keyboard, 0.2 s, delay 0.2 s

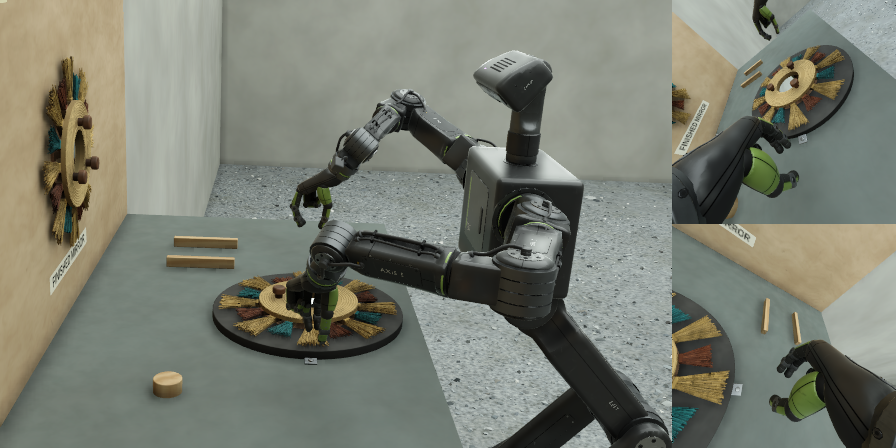R -22 614 1883, 0 100 -1, -94 0 34, 34, tips 15 22 124, 24 71 125, 7 71 125, -10 40 66, -21 39 60. L 5 638 1350, -1 100 0, 32 1 -95, 35, tips 16 -22 124, 23 -72 126, 7 -72 125, -10 -41 66, -21 -39 60. Base. Camera 1580, 2 31 95, 100 -6 0

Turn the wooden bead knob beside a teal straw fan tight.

R> a1 r1 w4 q1
